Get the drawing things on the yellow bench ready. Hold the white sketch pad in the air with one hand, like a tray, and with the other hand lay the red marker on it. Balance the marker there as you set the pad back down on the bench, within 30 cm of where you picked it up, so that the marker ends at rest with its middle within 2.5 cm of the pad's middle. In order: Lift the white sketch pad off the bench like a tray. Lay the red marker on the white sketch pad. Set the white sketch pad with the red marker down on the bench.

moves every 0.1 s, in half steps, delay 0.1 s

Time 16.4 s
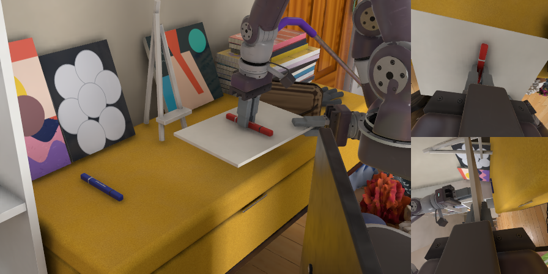C527 R557626517400500491500600500012e599561530 L528624515493600507571499571013e554508480

hold
hold
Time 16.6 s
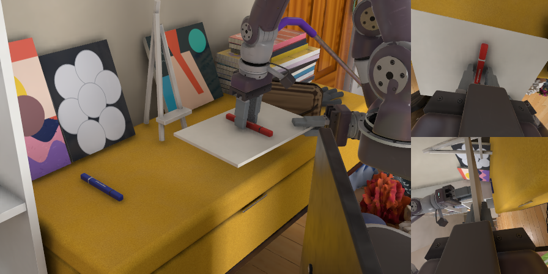C527 R557626517400499491499600500012e599561530 L528624515494600507571499571034e554508480

hold
L500498500501500502515
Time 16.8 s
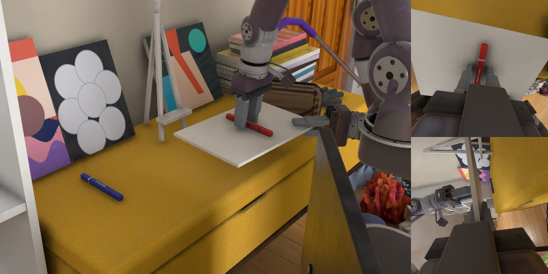C527 R557626517400499491499600500012e599561530 L528624515494600507571499571034e554508480

L500488500
L501476498500500500530
